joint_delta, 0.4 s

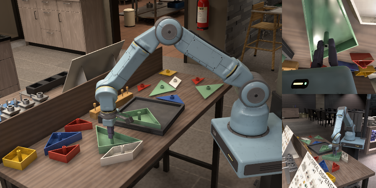R joints 11 48 10 91 -24 48 10, 626 -47 850, 0 0 -100, 32 95 0, 13. Torso joints 506. Base. Camera 615 1082 1530, -10 -91 -41, -99 13 -4

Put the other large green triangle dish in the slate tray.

R501489501503500506497488 B500500500
